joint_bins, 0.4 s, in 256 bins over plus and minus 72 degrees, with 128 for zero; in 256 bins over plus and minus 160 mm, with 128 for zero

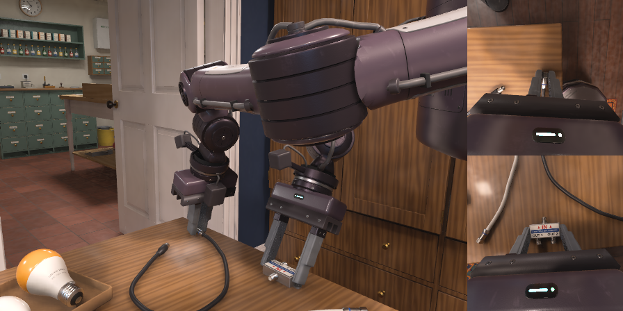R joints 72 14 -92 113 -70 -40 -49, 381 98 17, 31 34 -89, 74 -68 0, 54. L joints 75 14 -84 81 -72 -20 -78, 545 -49 14, 21 -23 -95, -74 -67 0, 12. Torso joints 645. Base. Camera 402 631 294, 11 -97 -20, -99 -11 1

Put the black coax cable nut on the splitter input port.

134 128 131 133 121 133 136 93 130 129 130 130 125 129 130 18 129 128 128 128
